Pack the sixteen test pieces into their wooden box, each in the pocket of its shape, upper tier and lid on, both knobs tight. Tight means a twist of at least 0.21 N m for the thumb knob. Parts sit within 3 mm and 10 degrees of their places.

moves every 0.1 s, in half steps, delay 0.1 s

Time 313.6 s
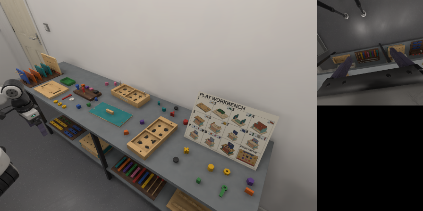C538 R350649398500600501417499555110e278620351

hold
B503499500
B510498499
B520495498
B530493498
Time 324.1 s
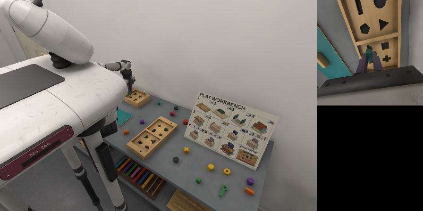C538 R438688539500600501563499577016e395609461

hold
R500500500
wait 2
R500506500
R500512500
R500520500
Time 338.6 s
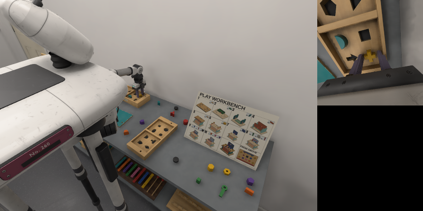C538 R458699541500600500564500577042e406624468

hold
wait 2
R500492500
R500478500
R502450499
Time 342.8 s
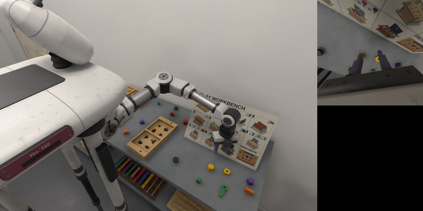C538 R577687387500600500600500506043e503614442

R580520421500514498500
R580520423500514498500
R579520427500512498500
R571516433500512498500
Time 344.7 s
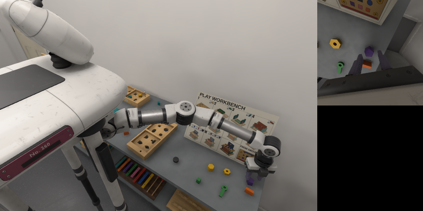C538 R606700358500600499600500492043e526630399

R500528500
R500516500
R500506500
R500502500
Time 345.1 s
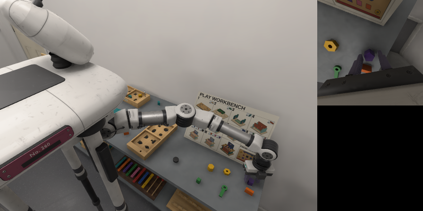C538 R606704358500600499600500493043e526632398

hold
hold
hold
hold
R500500500500500500477
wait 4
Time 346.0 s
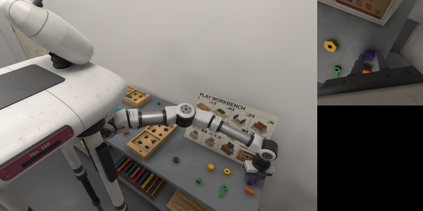C538 R606704358500600499600500493029e526632398

hold
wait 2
R500490500500500500490
R500476500
R498450501
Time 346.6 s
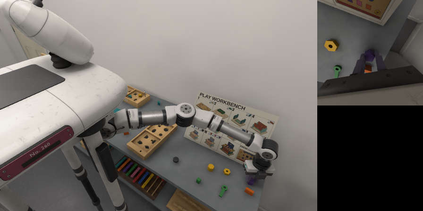C538 R606702358500600499600500493028e526632398

R495424505500498500500
R483410518500496500500
R466408537502494500500
R446422556500492502500
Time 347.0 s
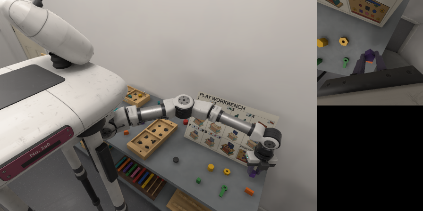C538 R604686360501600500600499495028e525624403

R433442569500490502500
R424466580500490502500
R419484582500488502500
R419496582500488502500e433486599
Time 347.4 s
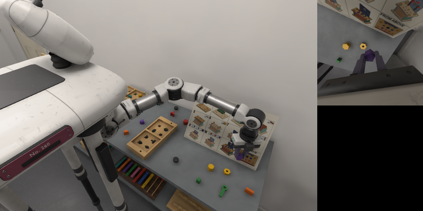C538 R587675378501600500600499503027e512611430

R421500583500488502500
R421502583500488502500
R420500581500488502500
R420500581500488502500
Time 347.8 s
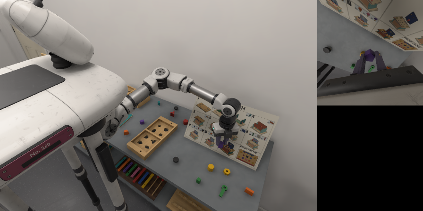C538 R572675394501600500599499511027e500609444

R421500583500488502500
R421500583500488502500
R421500583498488501500
R421500581498488501500e403500547
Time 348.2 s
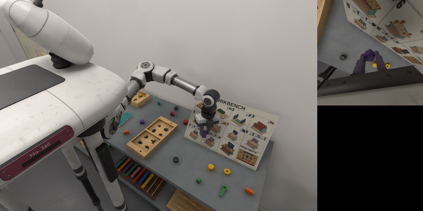C538 R553675414501600500598499521027e475605461

R421502581500488502500e401502541
R421502581501488502500e401500532
R421500581500488500500e397498525
R423500582500488500500
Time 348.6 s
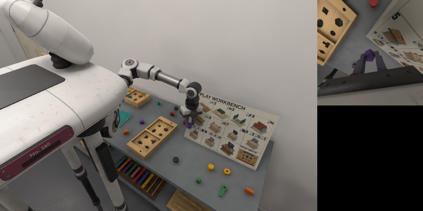C538 R538675430501600500596500528027e459606467

R423500582500488502500
R423500582500488502500
R421500581500488500500
R421500581500490500500
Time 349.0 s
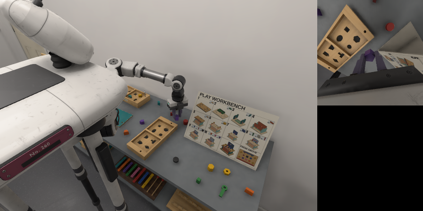C538 R521675448501600499593500537027e436605470

R423500582500490500500e410508489
R423500582502488500500e417508485
R423500582502488500500e420508482
R423500582500488500500
